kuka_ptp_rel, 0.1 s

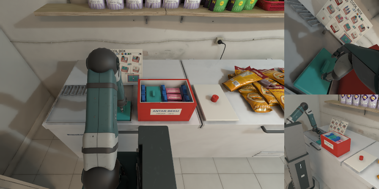R joints 89 45 121 -23 1, 83 -504 69, 1 0 -100, 1 -100 0, 45, tips 15 6 124, 15 88 125, 6 43 74. Torso joints 755. Base. Head -90 48. Camera -60 94 865, 0 -67 -74, -100 0 0

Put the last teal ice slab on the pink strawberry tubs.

PTP_REL {A1 0.01, A2 1.05, A3 -0.37, A4 -0.69, A5 -0.01}
GRIP(45.5)
